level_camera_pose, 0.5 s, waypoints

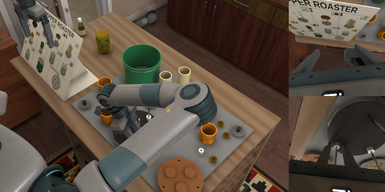R -28 993 641, 39 91 -13, 31 0 95, 38. L -452 759 998, 0 100 0, 84 0 -54, 128. Base. Camera 1056, -1 75 66, 100 1 0
R493748410539591487531500595038 L387690500500600500584500446128 B500500500

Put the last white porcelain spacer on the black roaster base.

R493736410
